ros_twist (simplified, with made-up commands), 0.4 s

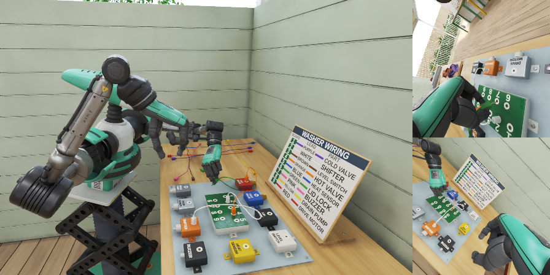R 429 -390 379, -1 0 -100, 85 53 -1, 16, tips 15 25 124, 15 68 126, 7 43 74, -10 40 66, -21 39 60. L 500 -53 131, 34 -12 -93, 33 94 0, 1, tips 17 -35 124, 16 -58 125, 7 -45 63, -10 -43 56, -22 -41 51. Base. Camera 593 -904 594, -14 94 -32, 99 15 0

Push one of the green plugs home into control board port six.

right_twist: {linear: {x: 0.000, y: 0.000, z: 0.000}, angular: {x: 0.00, y: 0.00, z: 0.00}}
right_gripper: {position: 0.016}
right_thumb: {thumb_x: 0.000, thumb_y: 0.000, thumb_z: 0.000}
right_index: {index_x: 0.000, index_y: 0.000, index_z: 0.000}
right_middle: {middle_x: 0.000, middle_y: 0.000, middle_z: 0.000}
right_ring: {ring_x: 0.000, ring_y: 0.000, ring_z: 0.000}
right_little: {little_x: 0.000, little_y: 0.000, little_z: 0.000}
left_twist: {linear: {x: 0.001, y: -0.005, z: -0.099}, angular: {x: -0.04, y: -0.10, z: -0.18}}
left_gripper: {position: 0.000}
left_thumb: {thumb_x: 0.000, thumb_y: 0.013, thumb_z: 0.007}
left_index: {index_x: -0.003, index_y: -0.013, index_z: 0.006}
left_middle: {middle_x: 0.000, middle_y: 0.000, middle_z: 0.000}
left_ring: {ring_x: 0.000, ring_y: 0.000, ring_z: 0.000}
left_little: {little_x: 0.000, little_y: 0.000, little_z: 0.000}
cmd_vel: {linear: {x: 0.000, y: 0.000}, angular: {z: 0.000}}
